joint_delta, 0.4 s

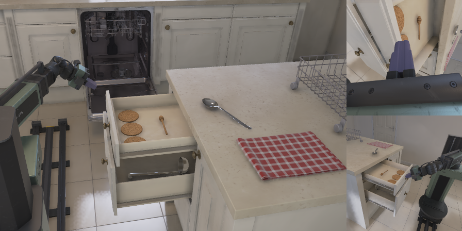R joints 25 45 45 -51 -71 -15, 492 -355 452, -1 -81 -59, -1 -59 81, 0. Torso joints 563. Base. Camera -1035 -296 1274, 80 -24 -55, -25 -97 5

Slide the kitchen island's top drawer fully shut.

R497500499488501505500 T452
